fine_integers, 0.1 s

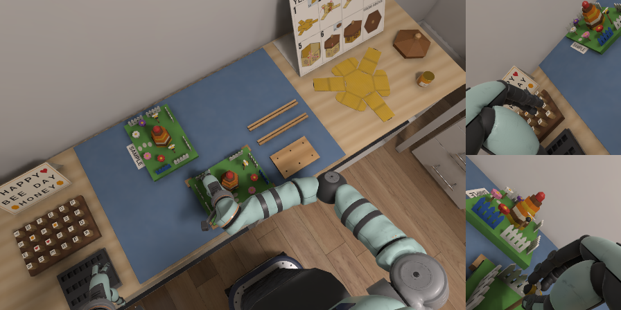R 555 20 88, 30 -3 -95, 95 -11 31, 12, tips 13 26 105, 21 49 105, 5 53 105. L 418 354 251, 0 0 -100, -100 0 0, 81, tips 13 10 103, 18 -89 104, 3 -89 105. Base. Camera 304 82 1098, 28 -17 -95, -52 -85 0
55496,1964,8828,21592,19294,3030,1232,1300,2624,10454,2055,4888,10542,484,5343,10532,41822,35398,25149,22253,-22143,-7,8060,1272,1030,10332,1780,-8900,10427,343,-8949,10526,0,0,0

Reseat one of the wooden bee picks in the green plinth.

55495,1970,8827,21591,19298,3032,1740,1300,2324,10454,2055,5188,10542,484,5643,10532,41827,35379,25161,22254,-22142,-3,8060,1268,1027,10333,1784,-8899,10428,343,-8947,10526,-4,2,0
